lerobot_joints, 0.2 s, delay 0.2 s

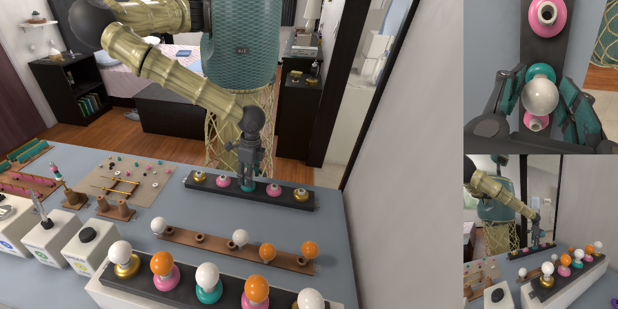R joints 97 23 57 110 86 59 -158, 627 12 80, 0 1 -100, -90 44 0, 54. Torso joints 789. Camera 1251 -50 656, -79 0 -61, 1 100 -1
{"j1.pos": 97.0, "j2.pos": 23.2, "j3.pos": 57.2, "j4.pos": 109.7, "j5.pos": 85.6, "j6.pos": 59.2, "j7.pos": -158.0, "grip.pos": 48, "t1.pos": 788.6}

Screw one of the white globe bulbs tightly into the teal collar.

{"j1.pos": 96.9, "j2.pos": 23.2, "j3.pos": 57.3, "j4.pos": 109.6, "j5.pos": 85.8, "j6.pos": 59.3, "j7.pos": -155.5, "grip.pos": 33, "t1.pos": 788.7}
